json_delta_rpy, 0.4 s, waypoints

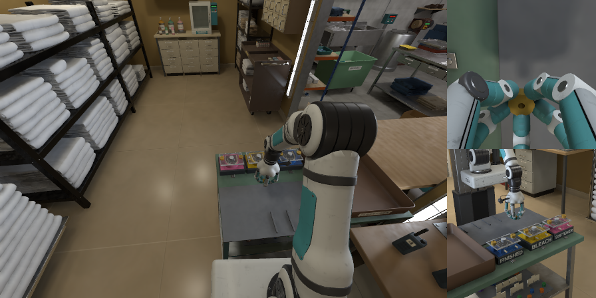R 546 -38 937, -1 0 -100, -68 73 0, 20, tips 0 -18 146, 17 -6 146, 11 15 147, -10 14 146, -17 -6 147. Base. Camera 25 185 1673, 72 -2 -70, -2 -100 0

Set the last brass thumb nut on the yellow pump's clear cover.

{"arm": {"position": {"x": 119.4, "y": 39.5, "z": 25.8}, "rotation": {"roll": 0.0, "pitch": -0.7, "yaw": 25.0}, "grip": 0.03, "thumb": {"thumb_x": 0.0, "thumb_y": 7.9, "thumb_z": -3.8}, "index": {"index_x": -11.7, "index_y": 3.0, "index_z": -5.9}, "middle": {"middle_x": -7.0, "middle_y": -9.9, "middle_z": -6.0}, "ring": {"ring_x": 6.0, "ring_y": -8.9, "ring_z": -5.3}, "little": {"little_x": 11.9, "little_y": 4.0, "little_z": -6.0}}, "base": {"forward": -0.1, "left": 0.0, "turn_left": 0.0}}
